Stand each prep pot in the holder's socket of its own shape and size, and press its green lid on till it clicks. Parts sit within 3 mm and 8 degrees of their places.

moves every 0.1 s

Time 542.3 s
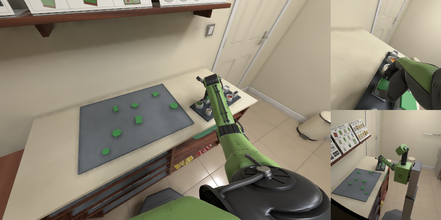C548 R577634398492599510580500560029t515523624i524567626m506566625r489543556e569608307 E482548

hold
hold
hold
hold
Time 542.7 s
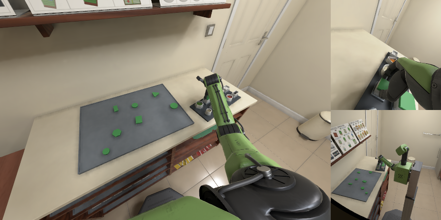C548 R578633398492599511580500560029t515523624i524567626m506566625r489543556e569608307 E482548

hold
hold
R500499500
hold
hold
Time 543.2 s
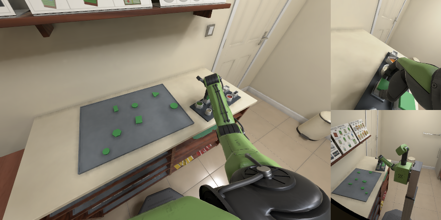C548 R578633398492599511580500560029t515523624i524567626m506566625r489543556e569608307 E482548

R500503499t501518496i498490497m500492497
R500506500t500499500i500499500m500499500
R500506500t500499500i500502500m500501500
R499499500t500498500i500503500m500503500
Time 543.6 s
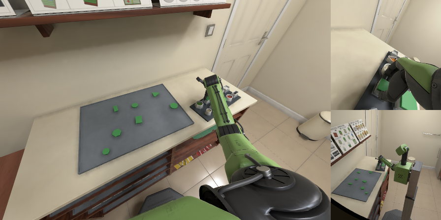C548 R578635398492599511580500560033t515520624i524568626m506567625r489543556e569608307 E482548

R498486499t500498500i500504500m500504500
R495475499500498499500t500494500i500508500m500508500r500499502
R485476497498493498500t500487500i500515500m500515500r501498506
R473484495497486497500i500515500m500515500r501497507
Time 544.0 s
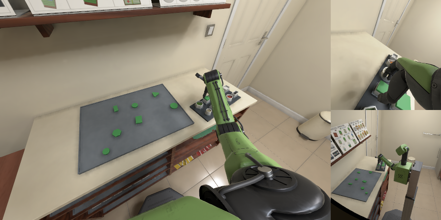C548 R574627397493599509576500565054t515511625i524581626m506580625r490541559e569607308 E482548

R466493493496483496500r501498506
R464498493496482496500t500498500r500500505
R464500493497482496500
R464500494497482497500i499500500
